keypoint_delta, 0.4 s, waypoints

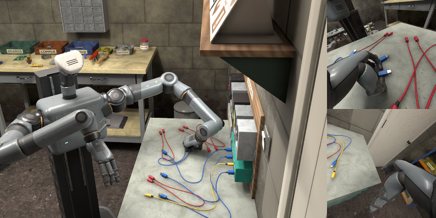R -238 800 1064, 0 100 0, 58 0 -82, 96, tips 17 -13 122, 29 106 123, 6 107 125, -18 107 121. L 132 1003 1526, 19 91 36, 96 -9 -28, 9, tips 17 -28 107, 26 -64 109, 6 -44 75, -13 -40 67. Base. Camera 1002, -1 45 89, 100 3 0

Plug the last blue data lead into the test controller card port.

L499500498494501502508500498t500498500i499507500m500500500r500500500 B500500500
